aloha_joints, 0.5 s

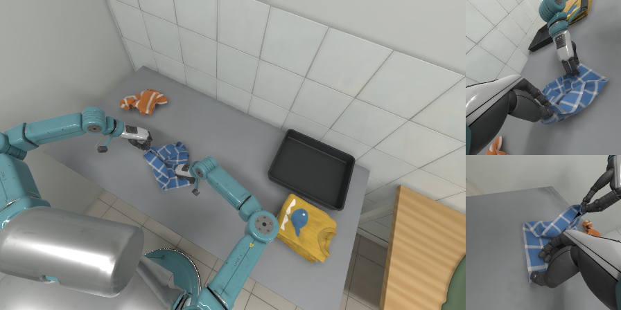R joints 97 17 -91 90 94 -53 -22, 501 55 796, 0 -3 -100, 0 100 -3, 33, tips 15 23 124, 21 71 125, 4 71 125. L joints 112 71 -90 118 94 -57 1, 513 252 903, 0 0 -100, -70 71 0, 0, tips 17 -40 125, 21 -54 126, 2 -46 124. Torso joints 165. Base. Camera 250 -228 1692, 45 16 -88, 45 -89 7
[1.955, 1.248, -1.578, 2.051, 1.640, -0.999, 0.017, 0.00, 0.017, -0.040, 0.125, 0.021, -0.054, 0.126, 0.002, -0.046, 0.124, 1.694, 0.296, -1.595, 1.564, 1.648, -0.919, -0.376, 0.34, 0.015, 0.023, 0.124, 0.021, 0.071, 0.125, 0.004, 0.071, 0.125, 0.165, 0.000, 0.000, 0.000]

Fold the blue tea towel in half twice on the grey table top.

[1.955, 1.247, -1.578, 2.050, 1.641, -1.000, 0.016, 0.00, 0.018, -0.071, 0.111, 0.020, -0.033, 0.116, 0.005, -0.039, 0.120, 1.683, 0.295, -1.598, 1.560, 1.641, -0.913, -0.380, 0.35, 0.015, 0.023, 0.124, 0.021, 0.072, 0.126, 0.004, 0.071, 0.125, 0.165, 0.000, 0.000, 0.000]
